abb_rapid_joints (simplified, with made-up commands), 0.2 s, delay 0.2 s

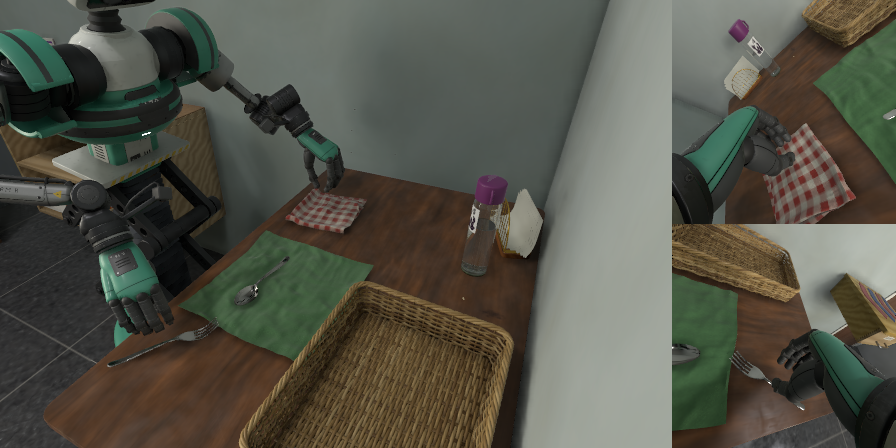R joints 73 88 -88 130 34 -62 92, 443 -336 80, 7 9 -99, 87 -50 1, 23, tips 15 28 124, 21 65 125, 4 65 125, -12 66 122, -28 68 109. L joints 35 34 -34 121 21 -91 43, 500 140 115, 0 0 -100, -100 1 0, 16, tips 15 -31 124, 21 -63 126, 4 -62 125, -13 -63 122, -27 -65 110. Torso joints 226. Base. Camera 944 -634 589, -39 74 -55, 89 46 -2
T_ROB_R: MoveAbsJ [72.6,87.8,-87.8,129.6,33.7,-61.5,92.3], v10, fine, tool0;
T_ROB_R: g_MoveTo 22.7;
T_ROB_R: Set_thumb [15.4,27.7,124.1];
T_ROB_R: Set_index [21.3,65.5,125.4];
T_ROB_R: Set_middle [3.9,65.4,125.3];
T_ROB_R: Set_ring [-12.1,66.0,121.6];
T_ROB_R: Set_little [-28.0,68.2,109.2];
T_ROB_L: MoveAbsJ [34.6,34.1,-33.9,120.6,20.7,-90.8,42.5], v10, fine, tool0;
T_ROB_L: g_MoveTo 16.0;
T_ROB_L: Set_thumb [14.7,-31.5,124.4];
T_ROB_L: Set_index [20.7,-62.6,125.5];
T_ROB_L: Set_middle [4.2,-62.4,125.0];
T_ROB_L: Set_ring [-12.7,-62.7,121.5];
T_ROB_L: Set_little [-27.3,-64.9,109.6];
Set_torso [226.2];
Set_base [0.0,0.0,0.0];

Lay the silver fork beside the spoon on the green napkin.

T_ROB_R: MoveAbsJ [71.2,86.7,-88.5,127.7,32.7,-59.6,92.5], v80, fine, tool0;
T_ROB_R: g_MoveTo 30.8;
T_ROB_R: Set_thumb [15.4,23.7,124.1];
T_ROB_R: Set_index [21.3,70.5,125.4];
T_ROB_R: Set_middle [3.9,70.4,125.3];
T_ROB_R: Set_ring [-12.1,71.0,121.6];
T_ROB_R: Set_little [-28.0,73.2,109.2];
T_ROB_L: MoveAbsJ [34.6,34.1,-33.9,120.5,20.7,-90.8,42.5], v10, fine, tool0;
T_ROB_L: g_MoveTo 15.9;
T_ROB_L: Set_thumb [14.6,-31.2,124.2];
T_ROB_L: Set_index [20.7,-61.8,125.0];
T_ROB_L: Set_middle [3.6,-63.1,124.9];
T_ROB_L: Set_ring [-12.6,-62.7,121.5];
T_ROB_L: Set_little [-27.2,-65.0,109.6];
Set_base [0.0,-0.2,0.0];
